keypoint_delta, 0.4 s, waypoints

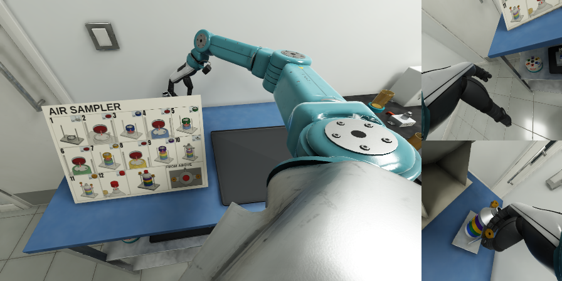R -117 359 592, 0 100 0, -100 0 2, 26, tips 15 26 124, 21 68 125, 5 67 125. L -353 469 -57, 5 100 -4, 79 -6 -61, 96, tips 15 12 123, 21 -106 124, 4 -106 125. Base. Head -53 46. Camera 1361, 0 72 70, 100 0 0

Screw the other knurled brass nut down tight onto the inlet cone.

R499500500494500497510500503t500504500i500495500m500494500 L501500500498501501498499501 B500500500
